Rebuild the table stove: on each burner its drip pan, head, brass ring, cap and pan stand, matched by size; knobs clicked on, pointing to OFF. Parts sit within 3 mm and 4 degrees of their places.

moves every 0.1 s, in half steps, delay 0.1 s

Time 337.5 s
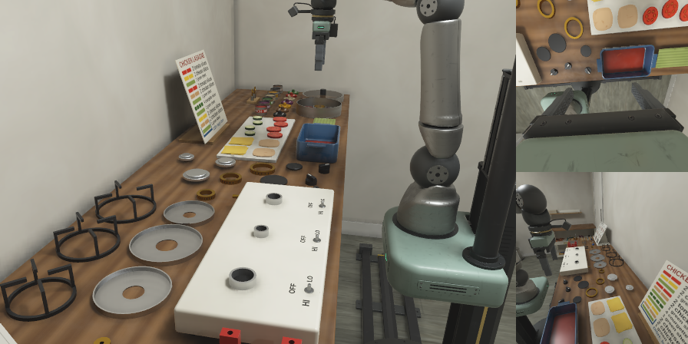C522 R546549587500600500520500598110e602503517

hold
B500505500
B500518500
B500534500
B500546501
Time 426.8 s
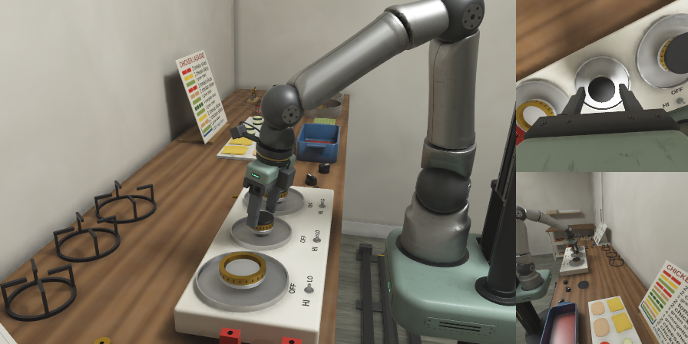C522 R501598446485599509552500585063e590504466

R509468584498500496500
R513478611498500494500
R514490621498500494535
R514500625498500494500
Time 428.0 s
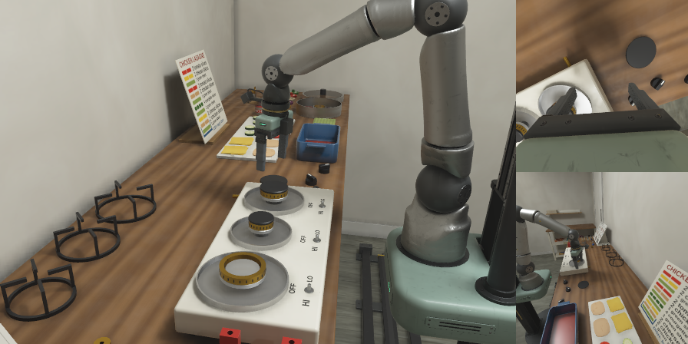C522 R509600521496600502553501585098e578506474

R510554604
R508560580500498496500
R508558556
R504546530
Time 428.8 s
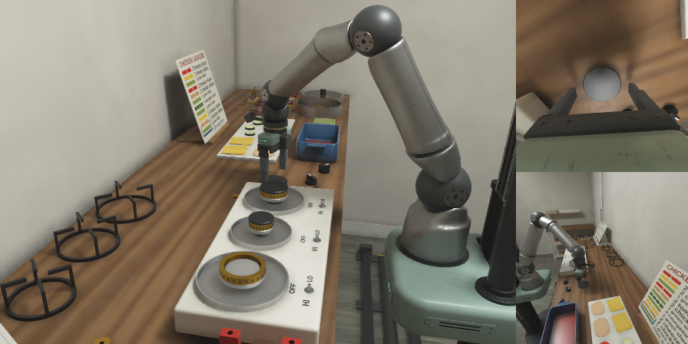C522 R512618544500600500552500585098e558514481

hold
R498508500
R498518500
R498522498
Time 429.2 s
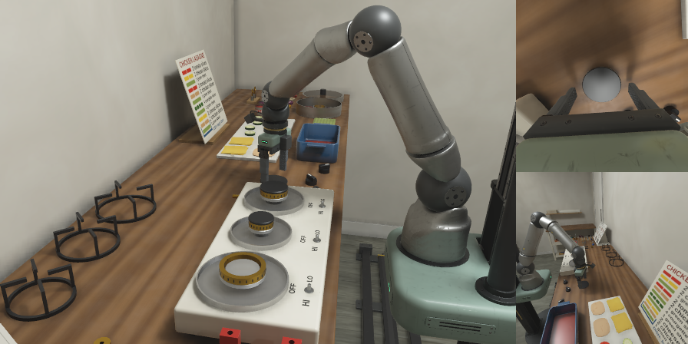C522 R512620544500600500552500585098e556515481

R500518498
R500514500
R500510502
R500504500
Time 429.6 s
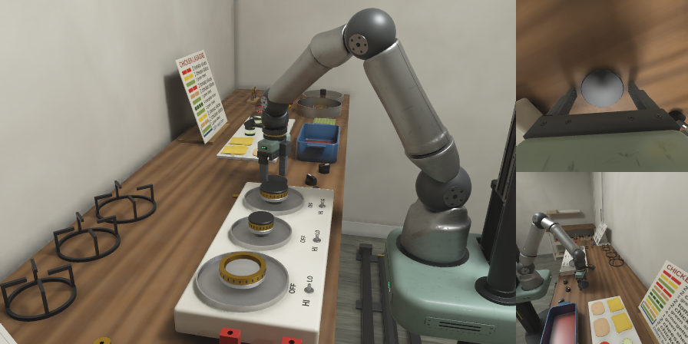C522 R512623544500600500552500585098e555516481

hold
R500500500500500500466
hold
hold
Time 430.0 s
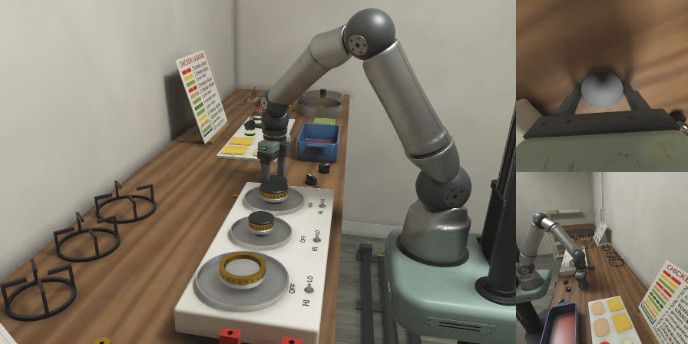C522 R512624544500600500552500585079e555516481

hold
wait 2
R500476498
R497448492
R496420474e548474474
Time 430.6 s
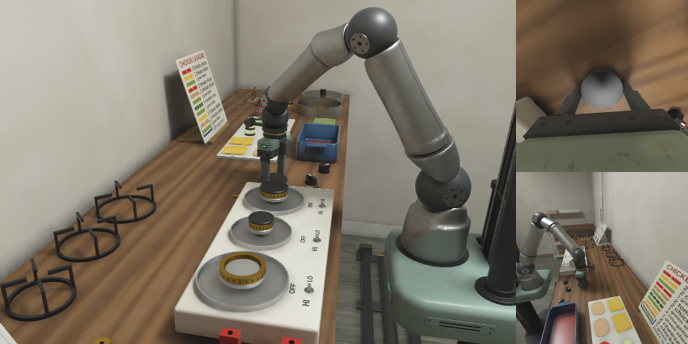C522 R512618543500600500552500585079e558514480

R492406450
R490410423
R486426405
R483444391
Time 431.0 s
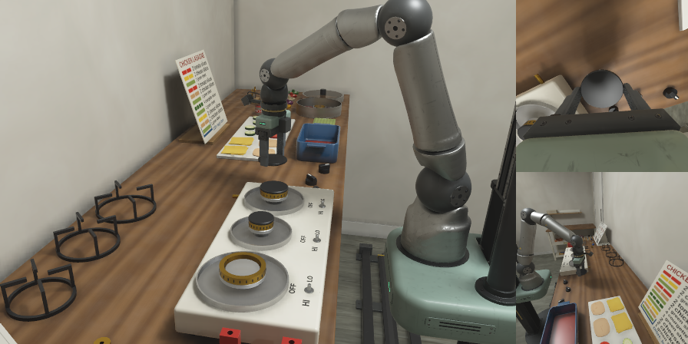C522 R509600528500600500552500585079e574507475

R483458385
R482468379
R482474377
R482482375
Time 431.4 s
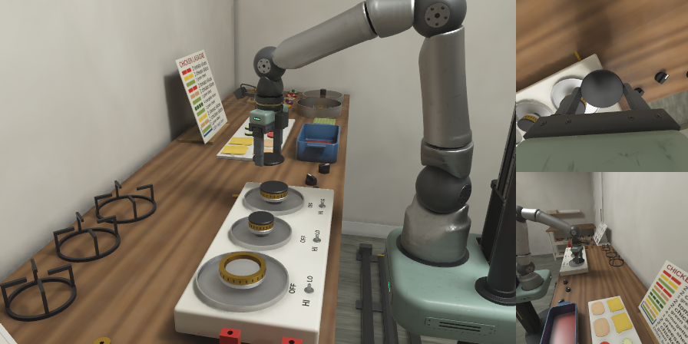C522 R506592501500600500552500585079e587504474

R482486377
R482492377
R482494375e495502468
R482498375
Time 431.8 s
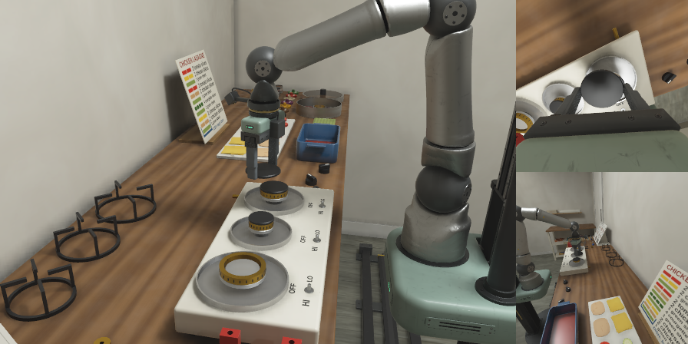C522 R502590474500600500552500585079e588504470

R482502375
R482504377
R482506375
R482508377
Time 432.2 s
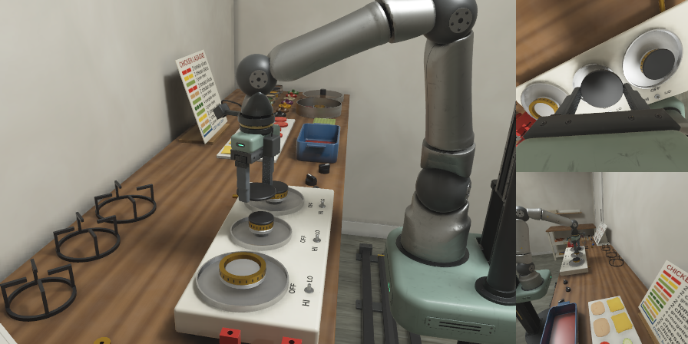C522 R498591447500600500552500585079e583506460

R482512377e477524432
R483514381
R483516387
R484516405
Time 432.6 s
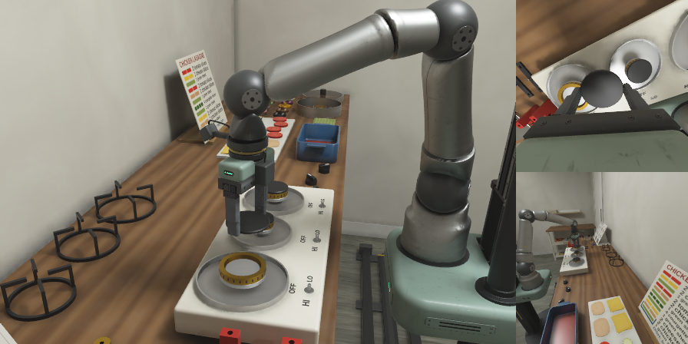C522 R494594420500600500552500585079e578512445

R486516425
R492514448
R498512470
R501506484
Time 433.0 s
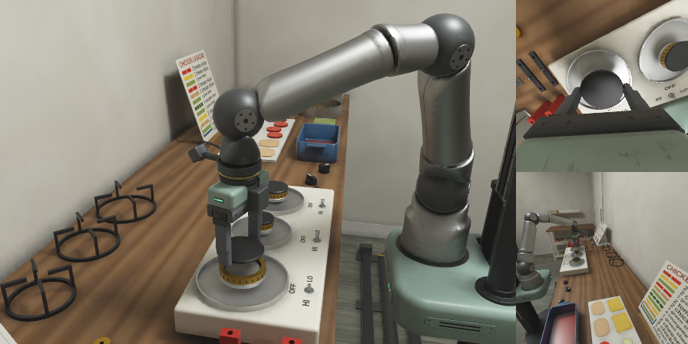C522 R492597408500600500552500585079e574516438

hold
hold
hold
R504504498
R506510494
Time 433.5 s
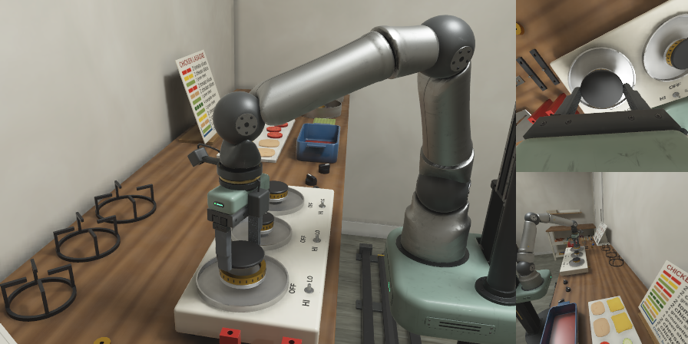C522 R492598407500600500552500585079e574516438

R506512494
R502510498
R500510500
R500510502
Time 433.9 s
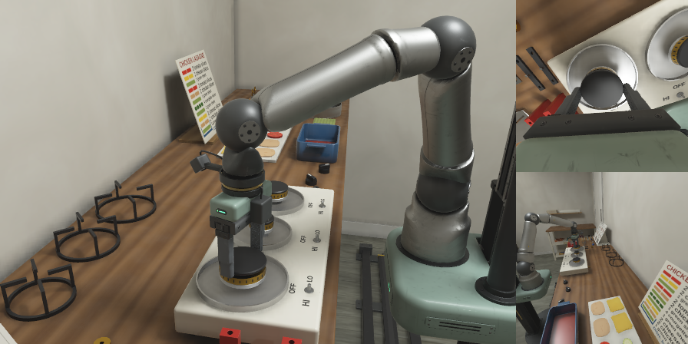C522 R493600406500600500552500585079e574517437

hold
R500500500
hold
hold
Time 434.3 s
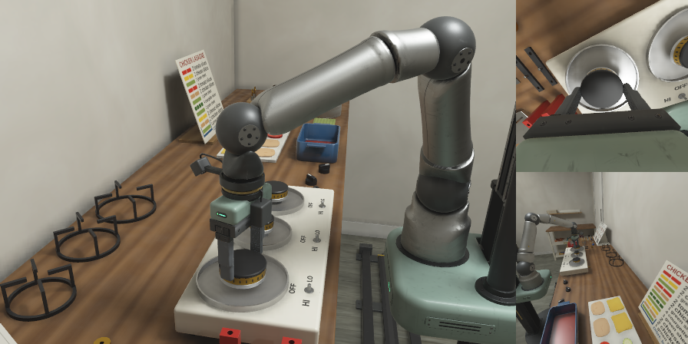C522 R493601406500600500552500585079e574517437

R500500500500500500512
hold
hold
hold
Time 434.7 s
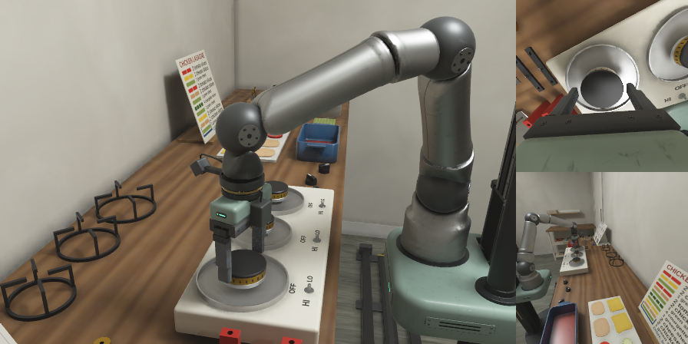C522 R493601406500600500552500585091e574517437

R500498502
R496484504
R489470509502496502500
R462472529505484508500
R434482553505470512500e478504506
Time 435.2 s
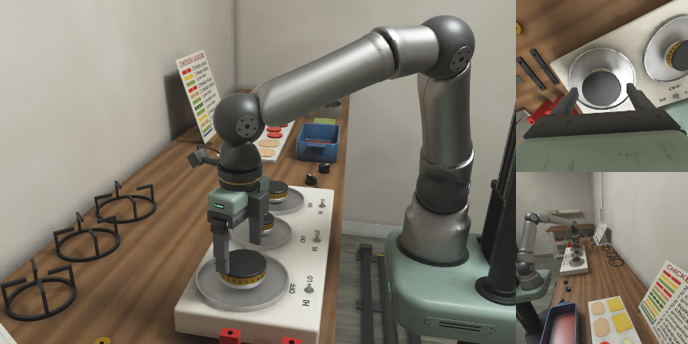C522 R489597409498600501547500588091e573517438

R410494573505462516500
R398502580506456520460
R392506585506454522460
R392508585504452522460
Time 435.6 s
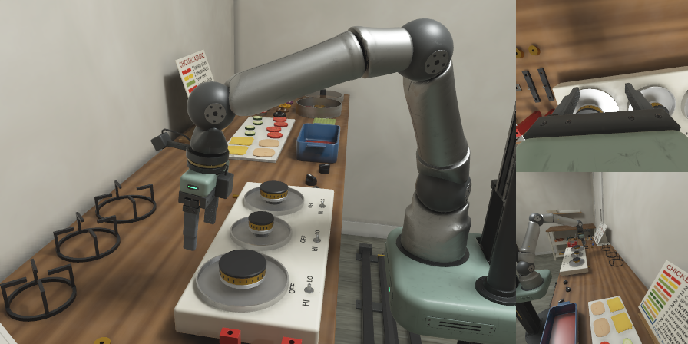C522 R468596426484599502517501598054e564519442

R394512581502452522469
R394512581500454522500
R394514581498454522500
R394516579496454522500e433530560
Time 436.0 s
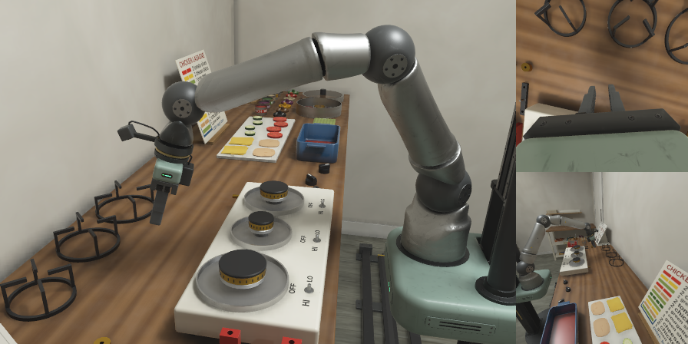C522 R445599444469595494481500598023e551523452

R396518576494454521500e429538566
R401518572491456519500e426546574
R417518563491462517500
R434518549493470515500
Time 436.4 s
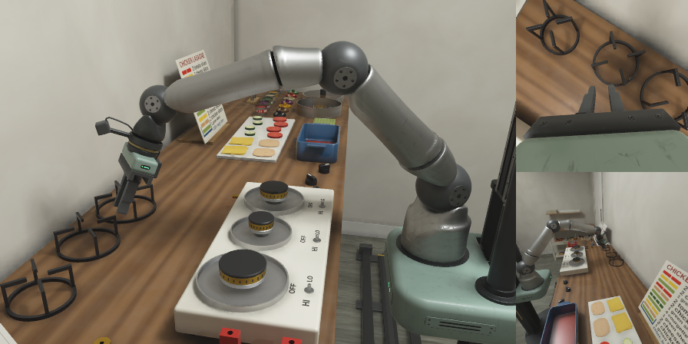C522 R424603460461589478451500587023e535532467

R454516532495480510500
R473516518496488504500
R489508507498494502500
R496504502
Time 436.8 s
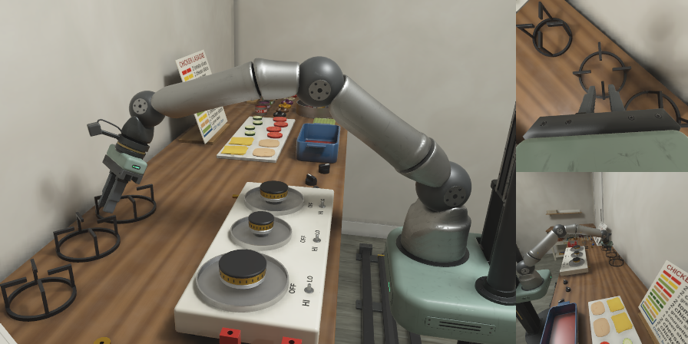C522 R417606465460587471442500581023e529539474

hold
hold
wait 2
R500514500
R500526500
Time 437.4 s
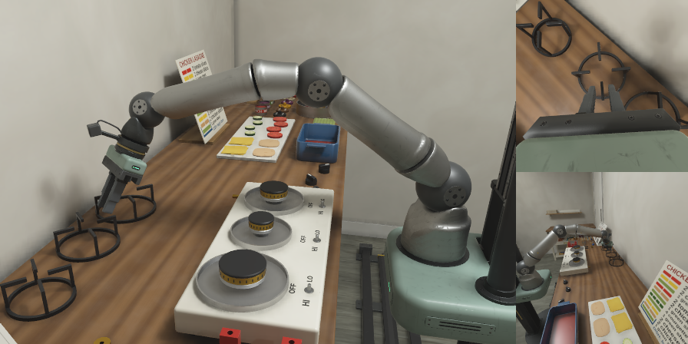C522 R417606465459587471442500581023e529539474

R500530498
R500526498
R500520500
R500514502
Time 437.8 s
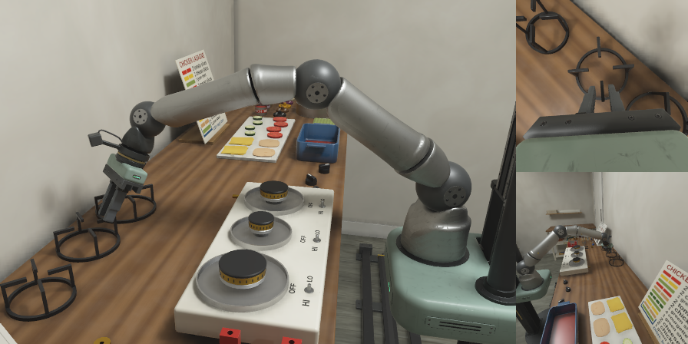C522 R417612465459587471442500581023e528540474

R500508500
hold
hold
R500500500500500500476
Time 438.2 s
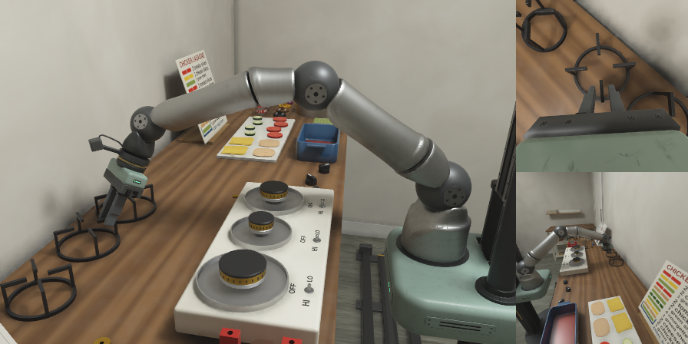C522 R417614465459587471442500581023e528540474

hold
hold
hold
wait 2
R506482502
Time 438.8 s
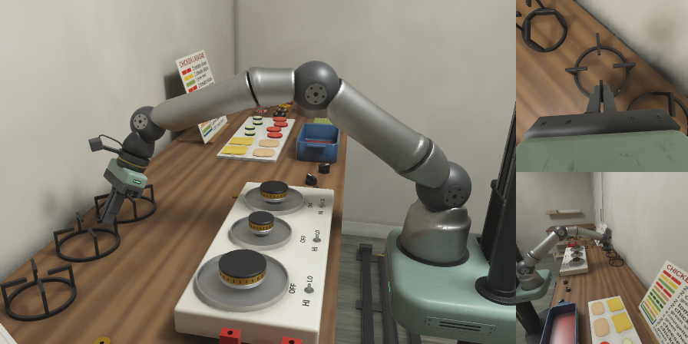C522 R417614465459587471442500581005e528540474

R520466504
R551452512
R582448520
R604448526498502500500
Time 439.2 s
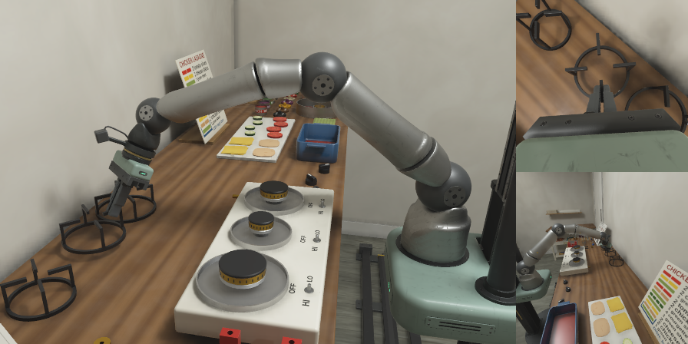C522 R424607467459587471442500581005e538529475

R615452527
R616456527
R618460527500500500500e607436506
R621462529500502500500
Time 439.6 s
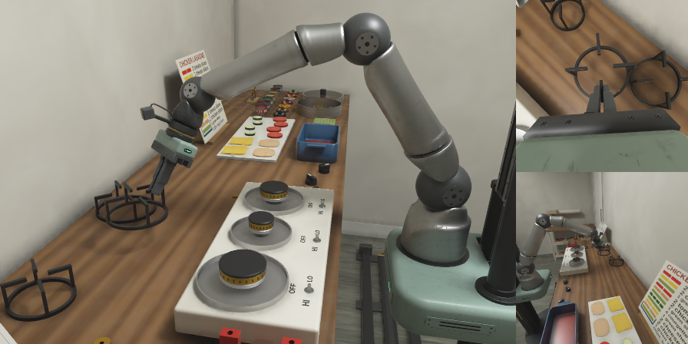C522 R449597473459586471443500582005e560512478

R621462529
R619464529
R619468529500502500500
R623470530
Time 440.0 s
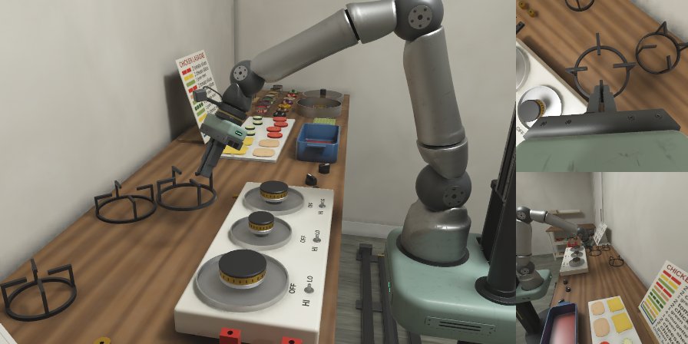C522 R476589479458586472444500583005e586503480

R623472528
R619478529500502498500
R615484527
R600494524
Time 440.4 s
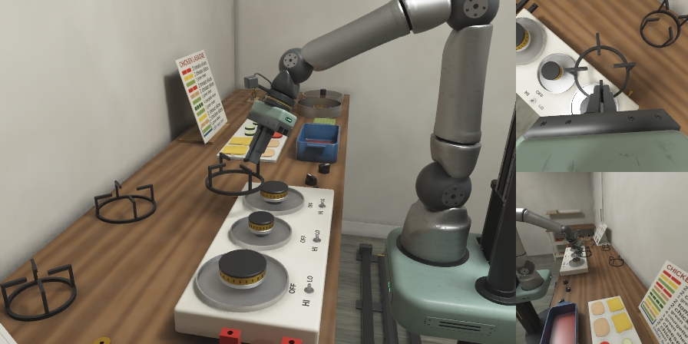C522 R502584485458587473445500584005e612502481

R580506520
R545528510
R516542503
R504542502
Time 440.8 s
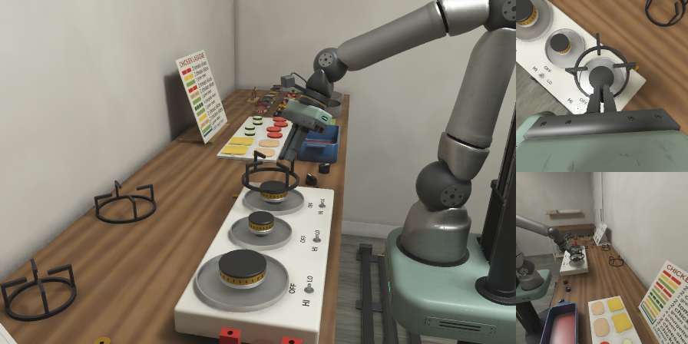C522 R516588488458587473445500584005e621503481

R504530504
R502516502
hold
hold
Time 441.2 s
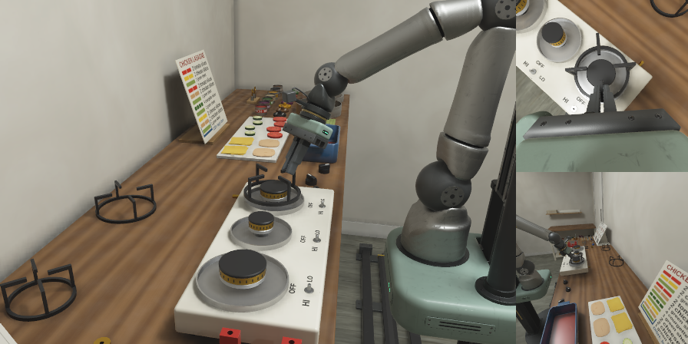C522 R517594488459587473445500584005e619503481

hold
R504502504
R508506505498500502500
R506508504
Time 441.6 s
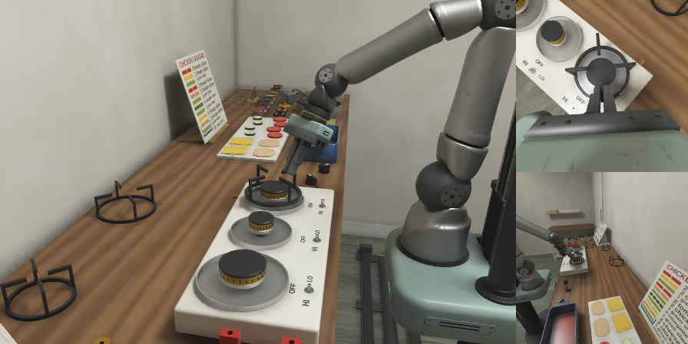C522 R518595489458587473445500584005e620503482

R502508502
R500510500
R500510500
R500510500
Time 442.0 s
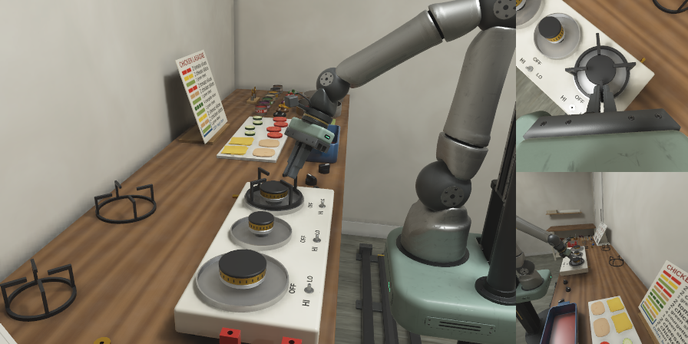C522 R518597489458586472445500584005e619503482

R500508500
R500504500
hold
hold
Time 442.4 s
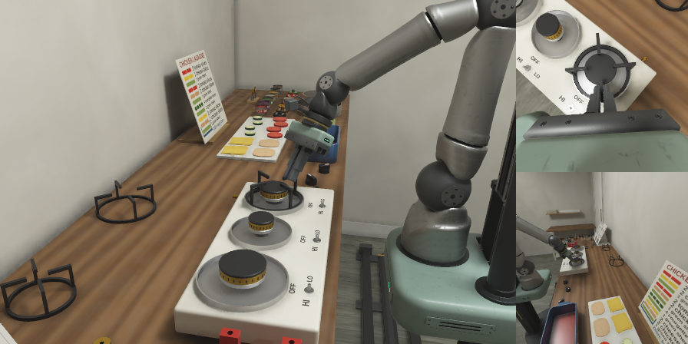C522 R518598489458586472445500584005e618503482

R500500500500500500512
hold
hold
hold
R500496500
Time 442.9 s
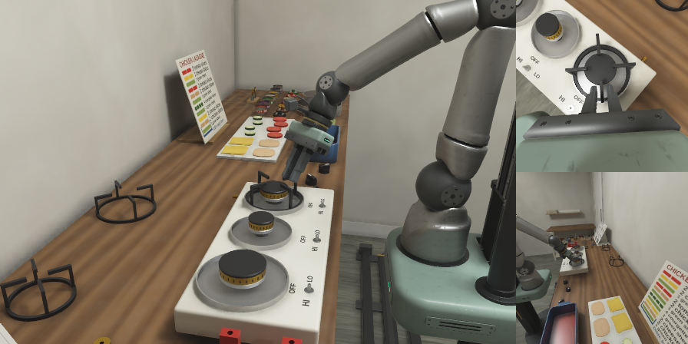C522 R518598489458586472445500584017e618503482

R498474500
R488450503
R455444510502500498500
R417450517504500496500
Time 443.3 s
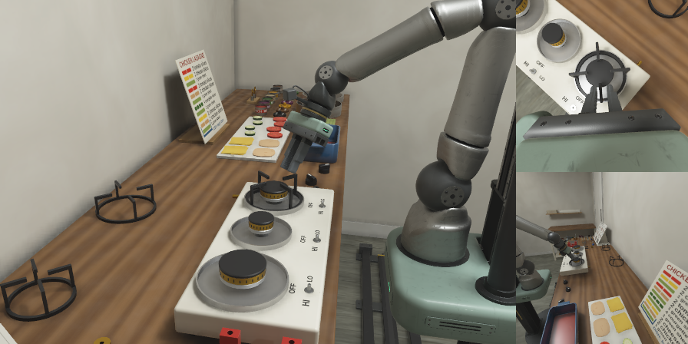C522 R514589490458587473445500584017e617503481

R389472521504500494500
R378494526504500494507
R372512526504500494500
R374518526504502496500
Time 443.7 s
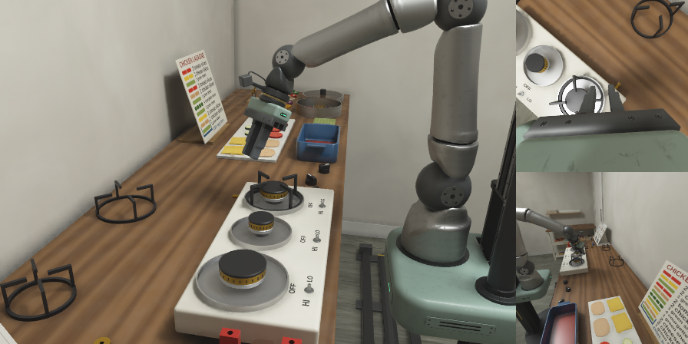C522 R488587495463590475445500584024e590503482

R374524526504502496500
R374530526504500496500
R374534528504500496500
R376538528504500498500e376568508
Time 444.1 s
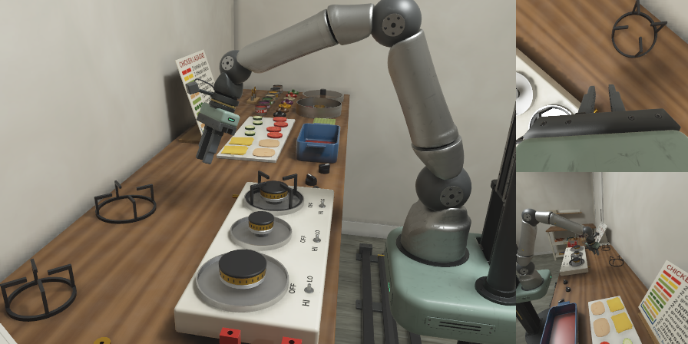C522 R460593501467592478445501584024e560513484

R380542526504500498500
R385542521504500496500
R401538522
R421536518502502498500
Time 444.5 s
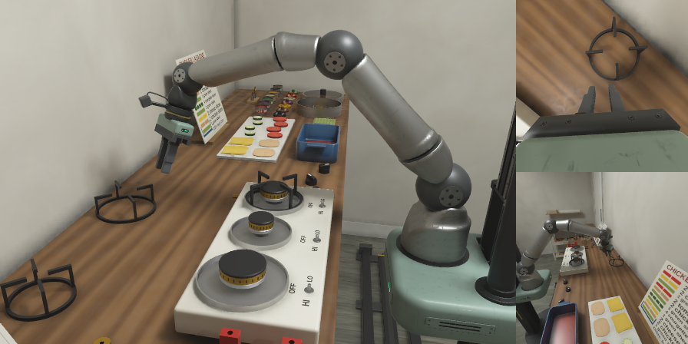C522 R436602506471594480445501583024e536531487

R449528512
R468522507502500500500
R486508505
R496502502
